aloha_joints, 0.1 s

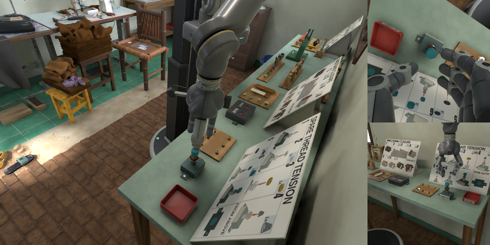R joints 12 54 -48 90 28 67 135, 500 -419 169, 0 0 -100, -67 74 0, 38, tips 0 -32 176, 30 30 178, 0 30 178, -30 30 178. Torso joints 865. Camera 825 -748 603, -59 48 -65, 58 81 8
[0.201, 0.948, -0.842, 1.570, 0.482, 1.173, 2.363, 0.25, 0.000, -0.032, 0.176, 0.030, 0.030, 0.178, 0.000, 0.030, 0.178, -0.030, 0.030, 0.178, 0.865]

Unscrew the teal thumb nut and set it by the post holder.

[0.201, 0.946, -0.841, 1.574, 0.485, 1.167, 2.360, 0.25, 0.000, -0.032, 0.176, 0.030, 0.030, 0.178, 0.000, 0.030, 0.178, -0.030, 0.030, 0.178, 0.865]
